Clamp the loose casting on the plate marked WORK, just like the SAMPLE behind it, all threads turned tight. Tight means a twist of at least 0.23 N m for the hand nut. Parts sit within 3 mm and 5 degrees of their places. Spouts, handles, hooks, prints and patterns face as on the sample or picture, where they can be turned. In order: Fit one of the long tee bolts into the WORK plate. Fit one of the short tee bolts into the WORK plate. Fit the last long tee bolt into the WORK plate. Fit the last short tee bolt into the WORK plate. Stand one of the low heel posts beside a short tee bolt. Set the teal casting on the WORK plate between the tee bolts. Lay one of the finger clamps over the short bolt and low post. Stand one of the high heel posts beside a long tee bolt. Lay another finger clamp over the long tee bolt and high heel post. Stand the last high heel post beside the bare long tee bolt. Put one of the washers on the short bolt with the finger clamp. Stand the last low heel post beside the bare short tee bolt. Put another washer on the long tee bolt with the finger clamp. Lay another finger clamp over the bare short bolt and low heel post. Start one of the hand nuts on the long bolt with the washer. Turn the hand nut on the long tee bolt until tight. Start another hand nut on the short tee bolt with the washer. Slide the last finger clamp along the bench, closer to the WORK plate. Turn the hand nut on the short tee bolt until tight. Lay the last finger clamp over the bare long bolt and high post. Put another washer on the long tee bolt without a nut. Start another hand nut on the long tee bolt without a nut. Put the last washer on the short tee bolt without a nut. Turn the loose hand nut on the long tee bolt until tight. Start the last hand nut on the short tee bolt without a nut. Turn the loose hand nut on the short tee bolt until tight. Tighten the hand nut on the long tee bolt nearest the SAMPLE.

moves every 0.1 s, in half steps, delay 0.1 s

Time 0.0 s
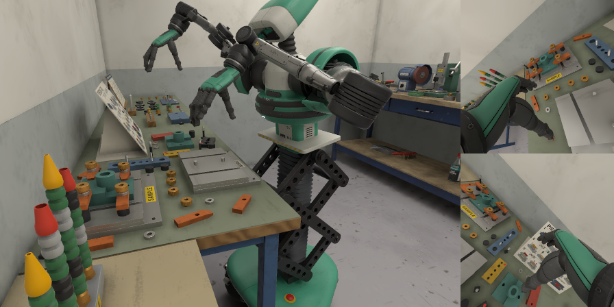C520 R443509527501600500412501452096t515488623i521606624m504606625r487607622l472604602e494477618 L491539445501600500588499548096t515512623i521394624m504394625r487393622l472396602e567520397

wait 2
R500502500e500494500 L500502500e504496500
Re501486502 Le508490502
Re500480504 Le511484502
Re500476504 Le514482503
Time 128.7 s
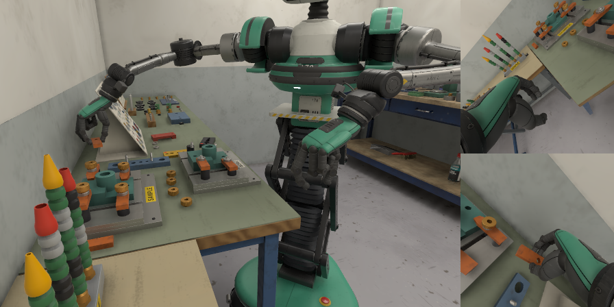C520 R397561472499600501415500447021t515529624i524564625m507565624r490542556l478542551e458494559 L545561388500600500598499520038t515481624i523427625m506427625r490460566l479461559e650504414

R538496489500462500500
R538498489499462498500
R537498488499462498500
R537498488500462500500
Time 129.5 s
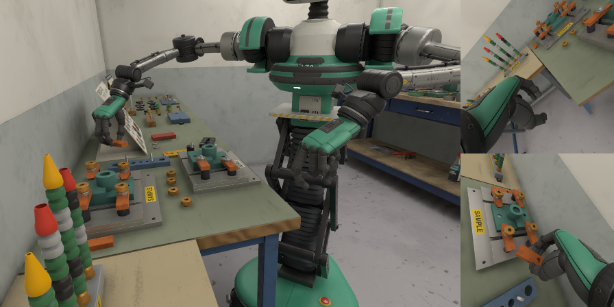C520 R413560466499600500458500409021t515529624i524564625m507565624r490542556l478542551e459492562 L545561388501600500598499520038t515480624i523427625m506427625r490460566l479461559e650504414

R538498489499462498500
R537498488501462497500
R537498488500462500500
R537498488500462500500
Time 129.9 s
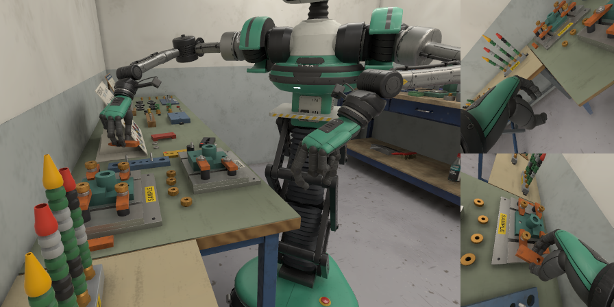C520 R422560464500600500486500401021t515529624i524564625m507565624r490542556l478542551e458492561 L545561388501600500598499520038t515480624i523427625m506427625r490460566l479461559e650504414

R538500489500462500500
R538498489500462500500
R538498489500462500500t503516495r500501500
R537498488500462500500
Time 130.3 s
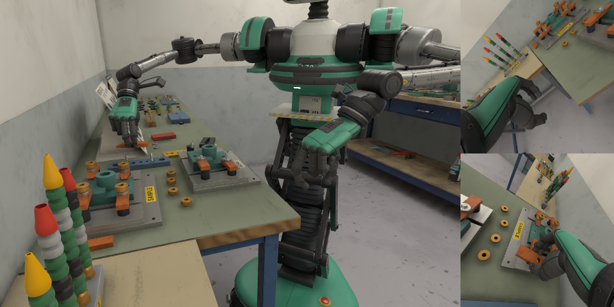C520 R430560461500600500514500401021t515529624i524564625m507565624r490542556l478542551e458494559 L545561388501600500598499520038t515480624i523427625m506427625r490460566l479461559e650504414

R537498488500462500500
R539498487502462499500
R538498489502462499500e493510474
R538498489500462500500e493508474
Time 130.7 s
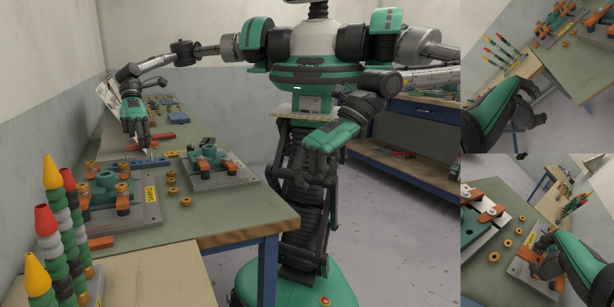C520 R438561459500600501542500409021t516529624i524564625m506565624r490543556l478542551e456497554 L545561388501600500598499520038t515480624i523427625m506427625r490460566l479461559e650504414

R537498488500462500500e495508477
R538500489500462500500
R539496487499462498500
R537498488500462500500
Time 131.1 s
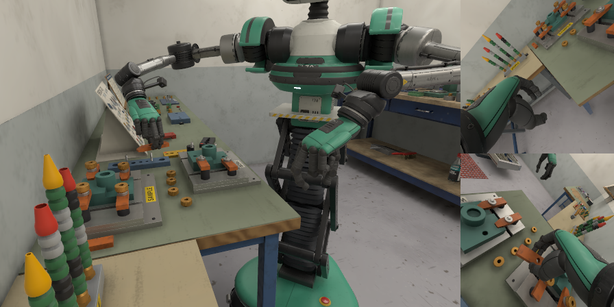C520 R446561456500600500566500425021t516529624i524564625m507565624r490543556l478542551e455499548 L545561388501600500598499520038t515480624i523427625m506427625r490460566l479461559e650504414

R537498488500462500500
R538498489502462499500
R538498489502462499500
R537498488500462500500
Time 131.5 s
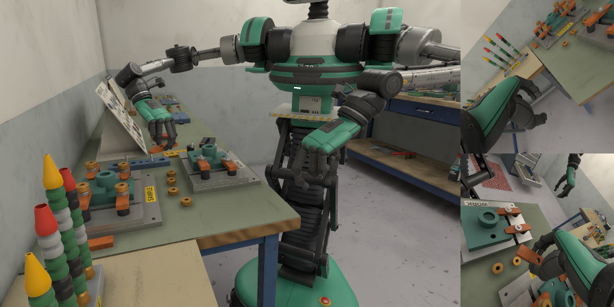C520 R455561454500600500585500448021t516529624i524564625m507565624r490543556l478542551e454503541 L545561388501600500598499520038t515480624i523427625m506427625r490460566l479461559e650504414

R539498487500462500500
R540498488500464500500
R538498489500464500500
R525498494500476500500
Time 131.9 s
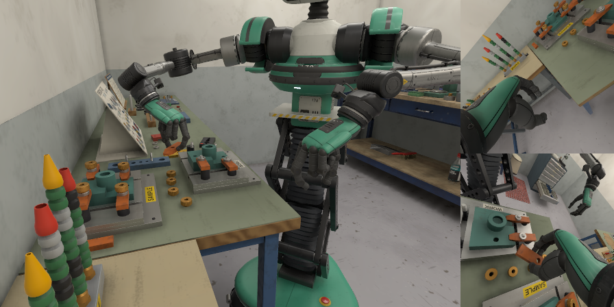C520 R463561451500600500596500473021t516529624i524564625m506565624r490543556l478542551e455506533 L545561388501600500598499520038t515480624i523427625m506427625r490460566l479461559e650504414

R509498496500490500500
hold
hold
R516496499502486499500 L501498502
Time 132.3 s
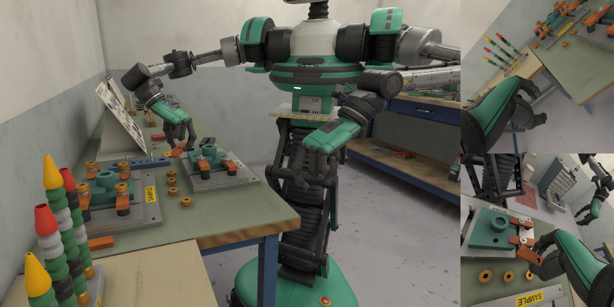C520 R465561450500600500598500482021t516529624i524564625m506565624r490543556l478542551e455506532 L545561388501600500598499520038t515480624i523427625m506427625r490460566l479461559e650504414

R533496495502470499500 L501498502
R541498490500462500500
R540498488500462500500 L500500500
R537498488500462500500e506502458
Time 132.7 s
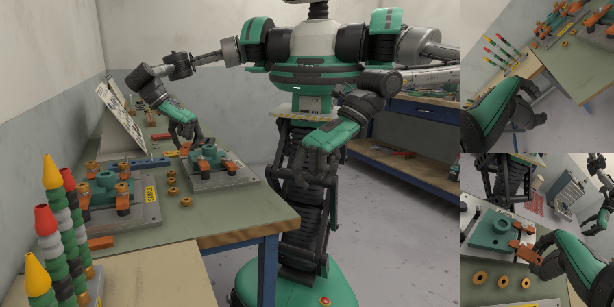C520 R472561449501600500600499503021t516529624i524564625m506565624r490543556l478542551e456508524 L545560388501600500598499520038t515480624i523427625m506427625r490460566l479461559e650504414

R537498488500462500500
R538498489500462500500
R538498489500462500500
R537496488500462500500t501516496
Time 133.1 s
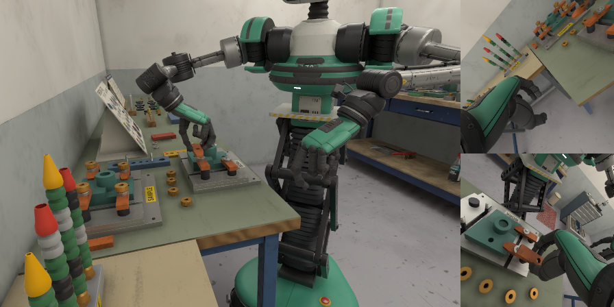C520 R479561447501600501596499528021t516529624i524564625m506565624r490543556l478542551e457509517 L545560388501600500598499520038t515480624i523427625m506427625r490460566l479461559e650504414

R539498487500462500500
R538500489500464500500
R538498489500464500500
R538496489500462500500e517492456
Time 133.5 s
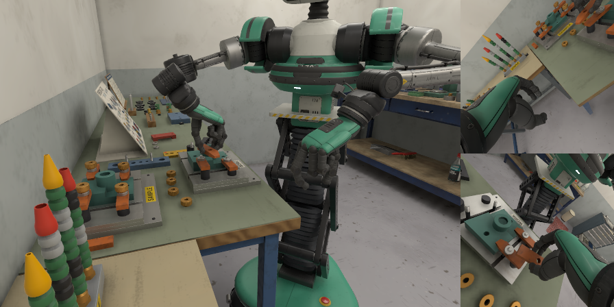C520 R489561444501600501582499557021t516528624i524564625m506565624r490543556l478542551e461510506 L545560388501600500598499520038t515480624i523427625m506427625r490460566l479461559e650504414

R540498488500462500500e514478455
R540498488500462500500e514468455
R537498488500462500500e517466456
R537496488500464500500e519470456
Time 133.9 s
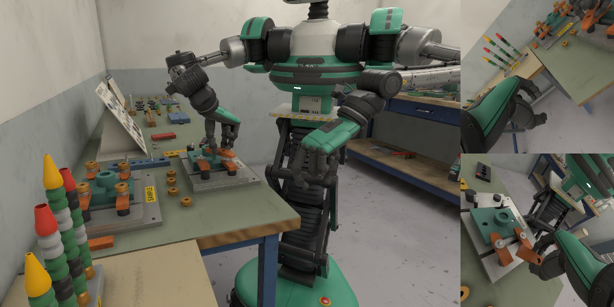C520 R497561441501600501562499579021t516528624i524564625m506565624r490543556l478542551e465504496 L545561388501600500598499520038t515480624i523427625m506427625r490460566l479461559e650504414

R538498489500464500500e522474457
R538498489500462500500e526470455 L501500502
R536496489500462500500e526466459
R528498492500470500500e523476466
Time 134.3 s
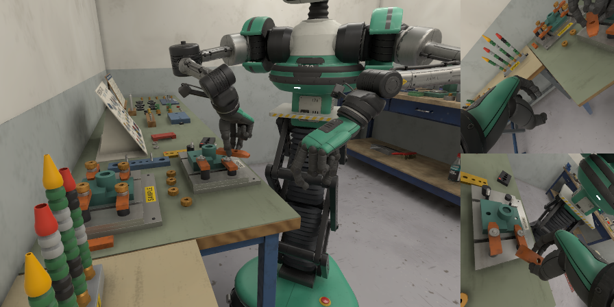C520 R505560439501600501537499593021t516528624i524564625m506565624r490543556l478542551e470498487 L545560388501600500598499520038t515480624i523427625m506427625r490460566l479461559e650504414

R523498495500480500500e518480476
R517498496500488500500e514484481
R512498497500494500500e510486489
Re504494495
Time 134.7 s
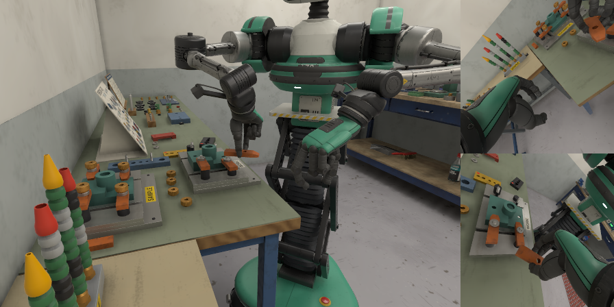C520 R510561437501600501524499597021t515528624i524564625m506565624r490543556l478542551e473495483 L545560388500600500598499520038t515480624i523427625m506427625r490460566l479461559e650504414

R503496498
hold
hold
hold
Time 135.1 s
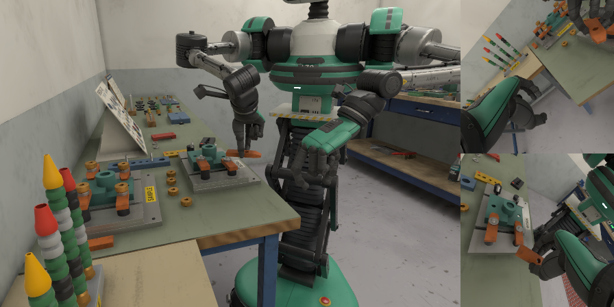C520 R511560437501600501523499597021t515528624i524564625m506565624r490543556l478542551e474494483 L545560388501600500598499520038t515480624i523427625m506427625r490460566l479461559e650504414

B500500499
B501502491
B503505475
B506508458
B508510446
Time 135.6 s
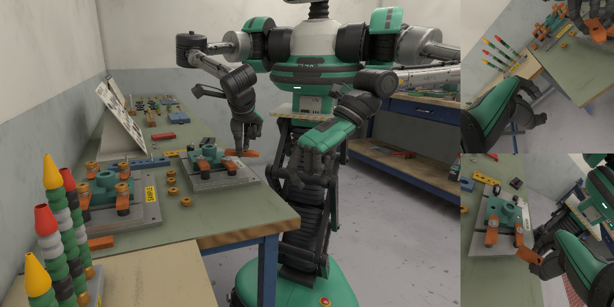C520 R508560439501600501528499596021t515528624i524564625m506565624r490543556l478542551e473494488 L540560389500600500599500515038t515480624i523427625m506427625r490460566l479461559e644504408

B509512438
B509512435
B509511438
B507509446
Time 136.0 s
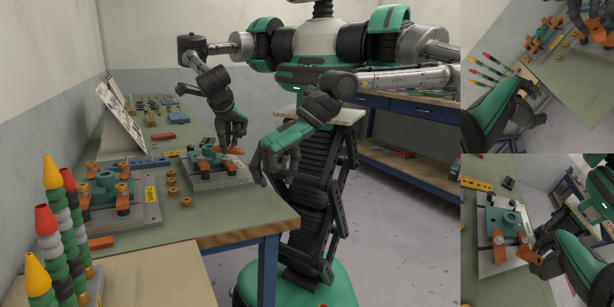C520 R498561447501600501546499589021t515528624i524564625m506565624r490543556l478542551e472494502 L520561392501600500600499497038t515480624i523427625m506427625r490460566l479461559e625504391

B505507459
B503505476
B502503489
B501503486
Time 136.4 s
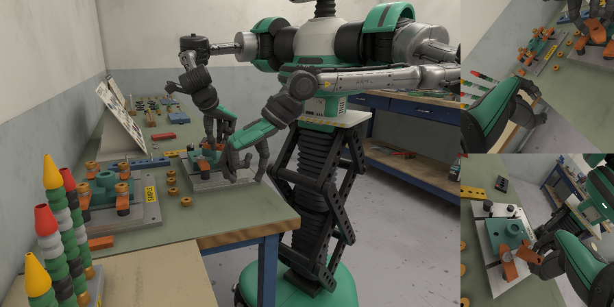C520 R493561453501600501555499584021t515528624i524564625m506565624r490543556l478542551e473494509 L509561396501600500599499486038t515480624i523427625m506427625r490460566l479461559e616504385

B502506471
B503509454
B504512442
B504513436
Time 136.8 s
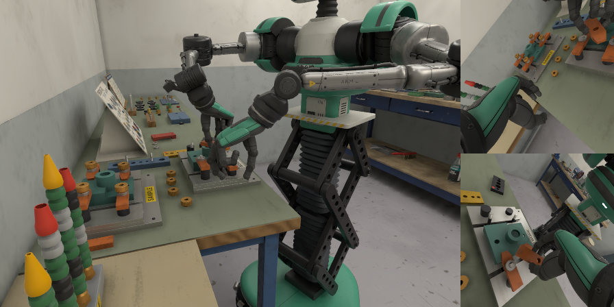C520 R490560460501600501563499578021t515528624i524564625m506565624r490543556l478542551e477494519 L500560401501600500597499476038t515480624i523427625m506427625r490460566l479461559e603504378

Rt502517495m499493498 B504514434
B504513438
B504511447
B503508461
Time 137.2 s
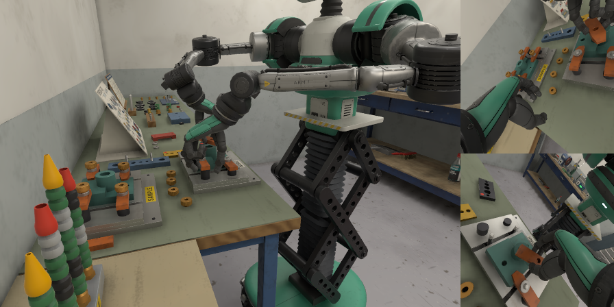C520 R486560472501600501577499564021t516528624i524564625m506565625r490543556l478542551e484494533 L485560413501600500591499458038t515480624i523427625m506427625r490460566l479461559e582504371

B502504477
B500502489
B499503485
B499507470
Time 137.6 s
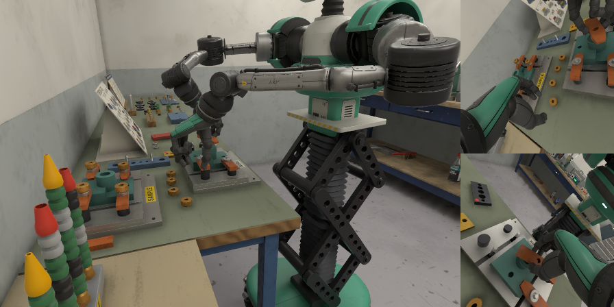C520 R484561477502600500581498559021t516528624i524564625m506565625r490543556l478542551e487494537 L479561417501600500588499452038t515480624i523427625m506427625r490460566l479461559e575504370

B500511453
B500514442
B499515436
B499515435
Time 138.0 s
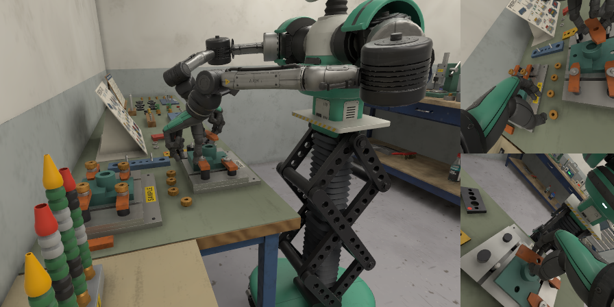C520 R485560486501600500588499548021t516528624i524564625m506565625r490543556l478542551e494494544 L473560427501600500581499442038t515480624i523427625m506427625r490460566l479461559e563504368

B500514440
B500512450
B499508464
B499504481
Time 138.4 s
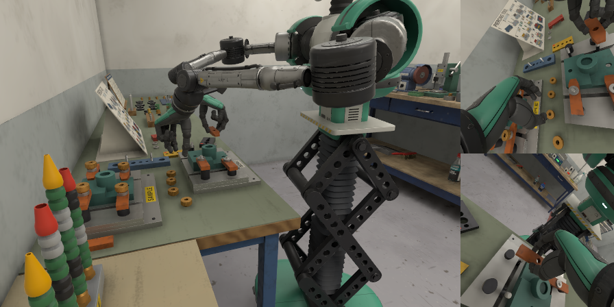C520 R489560499501600500595499531021t516528624i524564625m506565625r490543556l478542551e509494555 L465560444501600500568499427038t515480624i523427625m506427625r490460566l479461559e541504368

hold
hold
hold
hold
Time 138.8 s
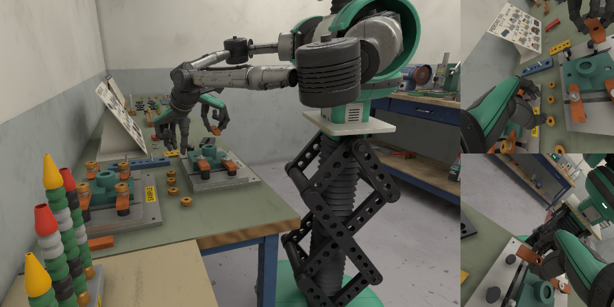C520 R489560500501600500596499529021t516528624i524564625m506565625r490543556l478542551e510494555 L465560446501600500567499426038t515480624i523427625m506427625r490460566l479461559e540504369

hold
R499520503499498503500
R499540506499494506500
R499542506500496504500
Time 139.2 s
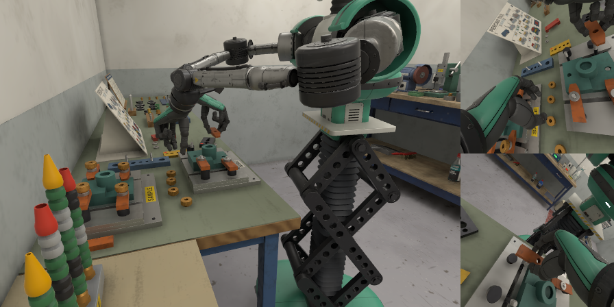C520 R489565501500600500595501531021t516528624i524564625m506565625r490543556l478542551e510496555 L465560446501600500567499426038t515480624i523427625m506427625r490460566l479461559e540504369

R500530500
R502520499
R502512499
R500510500
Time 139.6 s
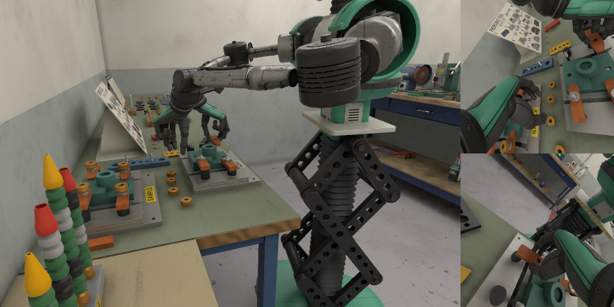C520 R489570501499600500595501531021t516528624i524564625m506565625r490543556l478542551e510499555 L465560446501600500567499426038t515480624i523427625m506427625r490460566l479461559e540504369

R500510500
R500514500
R500516500
R502518499t501517495i498491498
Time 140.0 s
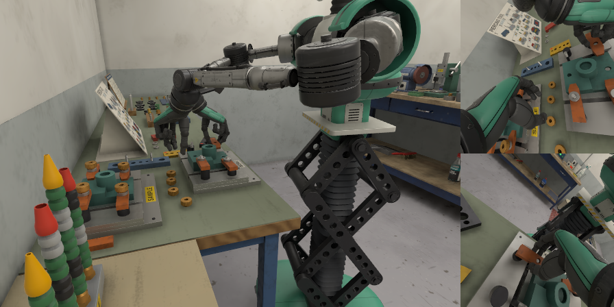C520 R489574501499600500595501531021t516528624i524564625m506565625r490543556l478542551e510501554 L465560446501600500567499426038t515480624i523427625m506427625r490460566l479461559e540504369

R502516499
R501512502e498500497
R501508502t501513496i499493498m500495498
Rt500504499i500498499m500498499
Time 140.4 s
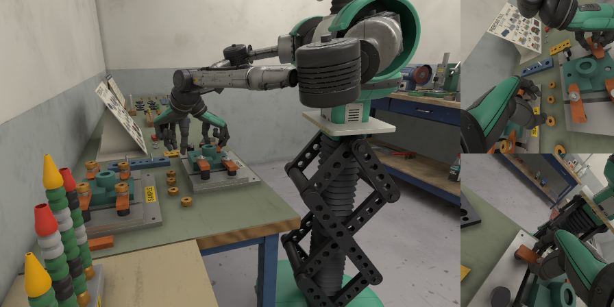C520 R489577501499600500595501531021t515529624i523565626m506565625r490543556l478542551e510501553 L465561446501600500567499426038t515480624i523427625m506427625r490460566l479461559e540505369

R502500499t500499500i500501500m500501500
Rt500499500i500501500m500501500
R500500500t500499500i500502500m500502500
R500500500t500498500i500503500m500503500
Rt500495500i500506500m500505500r500499501l500499501
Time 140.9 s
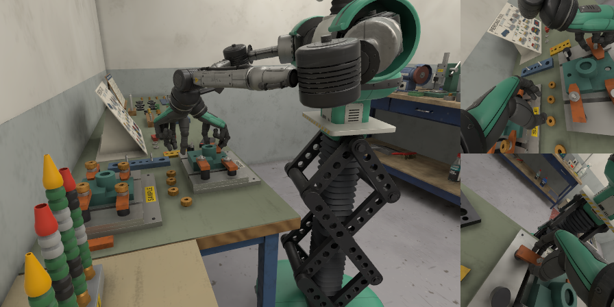C520 R489577501499600500595501531026t515526624i523567626m506567625r490543556l478542551e510501553 L465560446501600500567499426038t515480624i523427625m506427625r490460566l479461559e540504369

Rr500497503
Rt500497500r500498506l501498505
R500494500l501499503 L498504494
R500484500r500500503l501499506 L493514481500496500500
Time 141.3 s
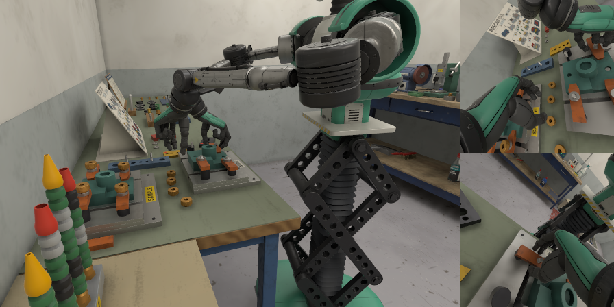C520 R489577501499600500595501531035t515522624i523572626m506571625r490540560l478540554e510501553 L465561446501600500567499426038t515480624i523427625m506427625r490460566l479461559e540505368

R500468500r500500502 L487530468500492500500
R502454499499500498500r500500502l500499504 L483550459500488500500
R500446500r500500502 L485560462500488500500
R500448500501500497500r500500502 L491554479500490500500
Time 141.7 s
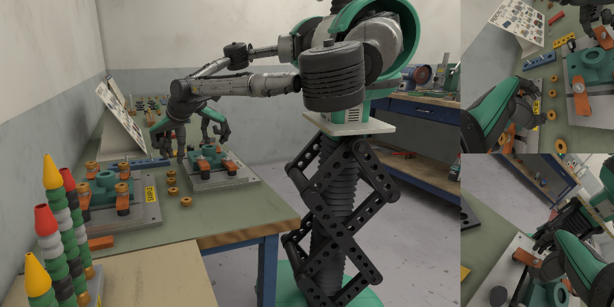C520 R489571501499600500595501531035t515521624i523572626m506571625r490540563l478539559e510499555 L462567440501600500571499429038t515480624i523427625m506427625r490460566l479461559e541506368

R500456500501500497500t500499500i500501500m500502500r500500502e498476501 L497540495500494500500
R498470501 L500526500
R500484500 L503516501501498502500
R500492500
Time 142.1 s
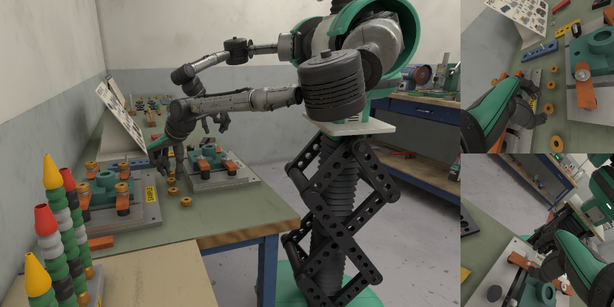C520 R489561501500600500595500531037t515521624i523573626m506573625r490540566l478539560e510494556 L461577437501600500574499433038t515480624i523427625m506427625r490460566l479461559e542510368

L500502500
hold
hold
hold
L500510500
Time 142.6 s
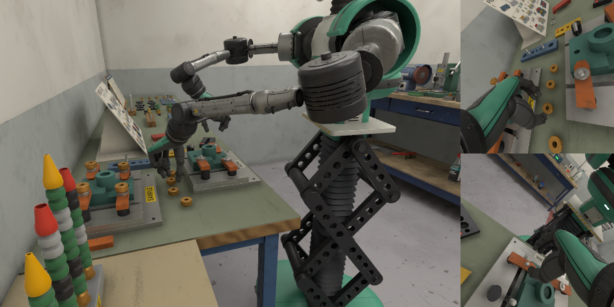C520 R489561501501600500595500531037t515521624i523573626m506573625r490540566l478539560e510494556 L461578437501600500575500434038t515480624i523427625m506427625r490460566l479461559e542510368

L502522499497500499500
L502532499
L500536500500500500500
L500532500
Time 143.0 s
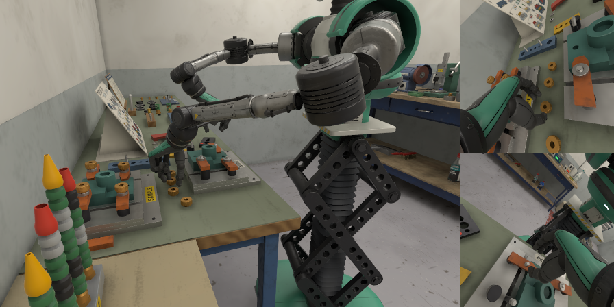C520 R489561501501600500595500531037t515521624i523573626m506573625r490540566l478539560e510494556 L461583437501600499575499434038t515480624i523427625m506427625r490460566l479461559e542513370

L500524500t500497500i500503500m500503500e496502505
L500516500t500495500i500505500m500505500
L500510500i500505500m500505500
L502508499t500496500i500502500m500501500
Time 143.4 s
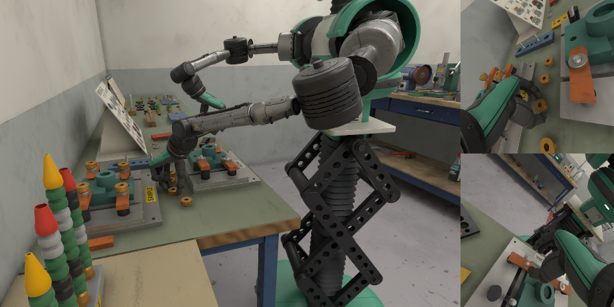C520 R489561501501600500595500531037t515521624i523573626m506573625r490540566l478539560e510494556 L461588437501600500575499434031t515476624i523430625m506430625r490460566l479461559e541513371

Lt500499500i500501500m500501500
L500500500t500498500i500502500m500502500
Lt500498500i500503500
Lt500495500i500505500m500505500
Lt499500500i500501500m500505500
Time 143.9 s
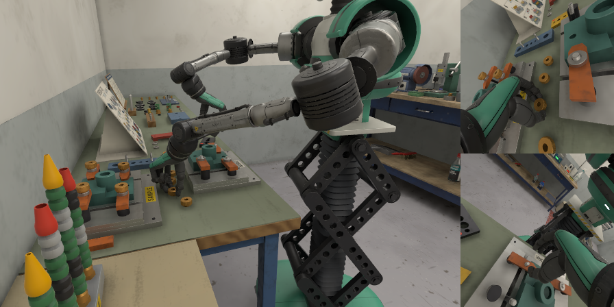C520 R489561501501600500595500531037t515521624i523573626m506573625r490540566l478539560e510494556 L461589437501600500575499434025t515474625i524433626m506434625r490460566l479461559e541513371

Lt500499500i500501500m500501500
Lt500494498i500503499m500501499
Lt501488497i499505498m500502498r500500497l501499498
Lt501490498i499505499
Lm500504499r500500497l501499497
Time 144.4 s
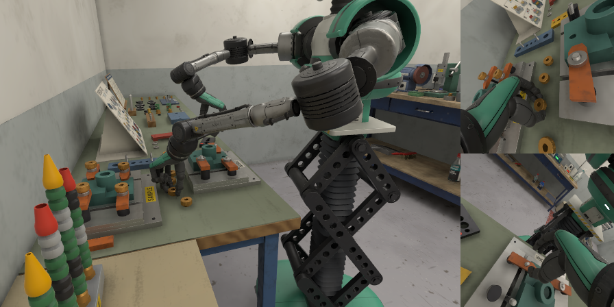C520 R489561501501600500595500531037t515521624i523573626m506573625r490540566l478539560e510494556 L461589437501600500575499434023t515473624i524434625m506434625r490460564l479461558e541513371

Lr500500497
Ll500500498
Lt501491498r500500497l500500498
L500498500l500500498
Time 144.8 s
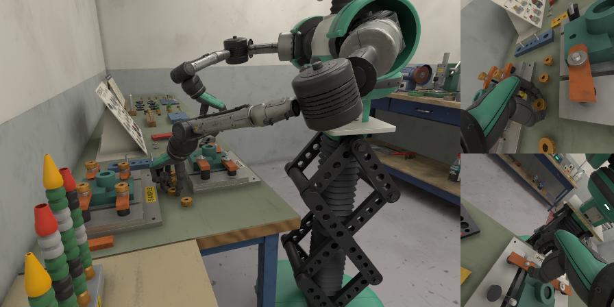C520 R489561501501600500595500531037t515521624i523573626m506573625r490540566l478539560e510494556 L461589437501600500575499434023t515473624i524434626m506435625r490460561l479460555e541513371

R499498503500508500500 L500484500t501490497i499506498r500499497l500499498
R497498509500518500500 L500468500m500504498l500499498
R494500513499526498500 L500448500r500499498l500499498
R493500514499532498500 L500436500500498500500t501489497r500499498
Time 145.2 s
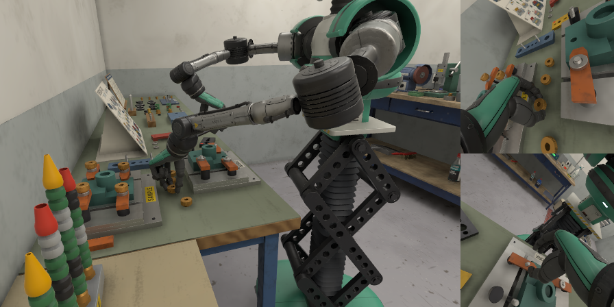C520 R488561502501600500597499523037t515521624i523573626m506573625r490540566l478539560e511495558 L461584436501600500575499434023t515472624i523434625m506435625r490459558l478459552e542511369

R491500515500534500500 L501438502500488500500t501488497m500505498l500499499
R491498515500536500500 L502450503500476500500r500499499
R491498515500536500500 L503460505500470500500r500499499
R491500515500534500500e514496529 L505468504499466498500r500498499
